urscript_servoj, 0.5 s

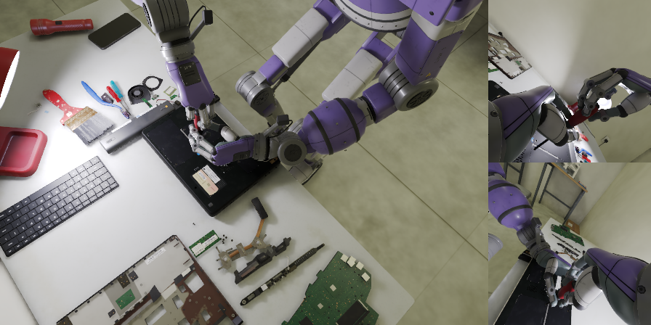R joints 88 46 -80 121 58 -48 -5, 406 -21 155, 3 3 -100, 23 97 4, 11, tips 10 33 123, 23 55 124, 7 63 125, -10 43 56. L joints 20 7 -18 88 134 -31 -50, 415 -26 107, 21 -98 -2, -98 -21 -5, 10, tips 16 -30 125, 21 -55 125, 4 -54 125, -9 -33 99. Torso joints 229. Base. Camera 655 340 788, -35 -30 -89, -76 65 8
servoj([1.5337, 0.8107, -1.4018, 2.1136, 1.0126, -0.8347, -0.0821]) # right
rq_move(227) # right
set_thumb([0.010, 0.033, 0.123]) # right
set_index([0.023, 0.055, 0.124]) # right
set_middle([0.007, 0.063, 0.125]) # right
set_ring([-0.010, 0.043, 0.056]) # right
servoj([0.3416, 0.1301, -0.3092, 1.5407, 2.3458, -0.5456, -0.8745]) # left
rq_move(230) # left
set_thumb([0.016, -0.030, 0.125]) # left
set_index([0.021, -0.055, 0.125]) # left
set_middle([0.004, -0.054, 0.125]) # left
set_ring([-0.009, -0.033, 0.099]) # left
set_torso([0.229])
set_base([0.000, 0.000, 0.0000])

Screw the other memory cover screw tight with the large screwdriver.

servoj([1.1415, 0.6579, -1.1723, 2.2890, 0.1862, -1.3336, 0.8838]) # right
rq_move(255) # right
set_thumb([0.020, 0.064, 0.109]) # right
set_index([0.021, 0.045, 0.120]) # right
set_middle([0.005, 0.042, 0.115]) # right
set_ring([-0.010, 0.042, 0.056]) # right
servoj([0.3423, 0.1290, -0.3090, 1.5389, 2.3458, -0.5454, -0.8752]) # left
rq_move(233) # left
set_index([0.021, -0.053, 0.125]) # left
set_middle([0.004, -0.054, 0.124]) # left
set_ring([-0.010, -0.035, 0.100]) # left
